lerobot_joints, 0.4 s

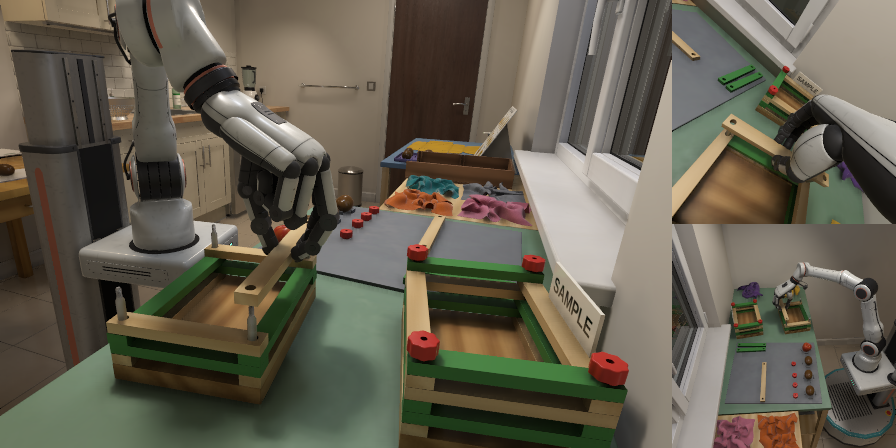R joints 53 18 83 14 71 -85, 529 -420 145, 0 1 -100, 100 1 0, 20, tips 21 45 176, 33 86 178, 9 86 178, -14 61 80, -31 59 72. Torso joints 347. Base. Camera 689 -908 347, -18 93 -32, 98 20 4
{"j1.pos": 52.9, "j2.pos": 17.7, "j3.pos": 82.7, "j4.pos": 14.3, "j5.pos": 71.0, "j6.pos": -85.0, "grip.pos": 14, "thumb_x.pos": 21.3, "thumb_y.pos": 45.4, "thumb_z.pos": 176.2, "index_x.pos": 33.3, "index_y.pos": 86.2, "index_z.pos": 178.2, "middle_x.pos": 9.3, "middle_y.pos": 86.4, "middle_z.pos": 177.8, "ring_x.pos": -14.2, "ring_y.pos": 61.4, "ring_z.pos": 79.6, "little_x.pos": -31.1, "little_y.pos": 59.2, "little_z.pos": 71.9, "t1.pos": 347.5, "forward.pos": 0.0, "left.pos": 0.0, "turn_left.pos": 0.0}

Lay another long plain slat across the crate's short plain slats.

{"j1.pos": 52.9, "j2.pos": 17.9, "j3.pos": 85.6, "j4.pos": 16.8, "j5.pos": 67.7, "j6.pos": -85.9, "grip.pos": 4, "thumb_x.pos": 25.4, "thumb_y.pos": 81.3, "thumb_z.pos": 161.8, "index_x.pos": 30.5, "index_y.pos": 67.4, "index_z.pos": 171.8, "middle_x.pos": 8.2, "middle_y.pos": 69.1, "middle_z.pos": 169.5, "ring_x.pos": -14.6, "ring_y.pos": 61.1, "ring_z.pos": 79.6, "little_x.pos": -30.4, "little_y.pos": 58.8, "little_z.pos": 72.4, "t1.pos": 347.5, "forward.pos": 0.0, "left.pos": -0.2, "turn_left.pos": 0.0}
